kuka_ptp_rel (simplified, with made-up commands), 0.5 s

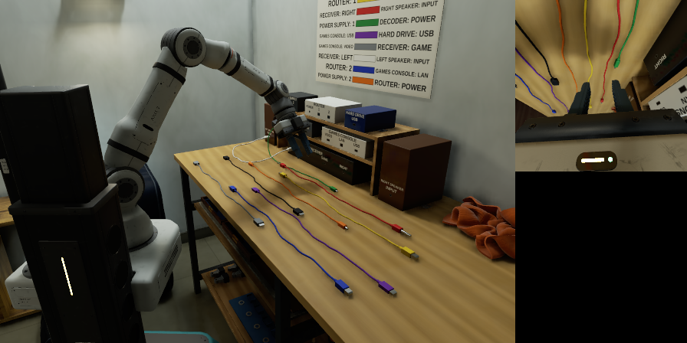R joints 47 30 91 -40 63 116, 362 -504 125, -40 -41 -82, 62 -78 8, 34. Torso joints 353. Base. Camera -763 -423 491, 93 6 -36, 5 -100 -3

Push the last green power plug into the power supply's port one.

PTP_REL {A1 6.23, A2 11.76, A3 -14.27, A4 3.44, A5 7.67, A6 0.26}
